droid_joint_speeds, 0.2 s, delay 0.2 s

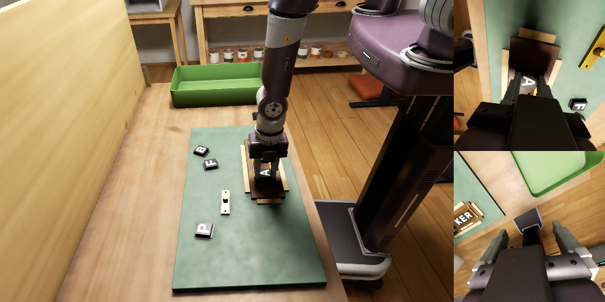R joints -6 13 23 124 -1 20 19, 347 -161 1101, 1 -1 -100, -21 -98 0, 94. L joints 10 51 31 93 -6 5 92, 402 248 900, 1 1 -100, 99 10 1, 35. Torso joints 879. Base. Camera 451 768 1431, 8 -75 -66, -100 -7 -4

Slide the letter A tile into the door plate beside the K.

[0.00, 0.00, 0.00, 0.00, 0.00, 0.00, 0.00, 0.00, -0.12, -0.02, 0.03, -0.01, -0.02, 0.01, 0.14, 0.75, 0.000, 0.000, 0.000, 0.00]
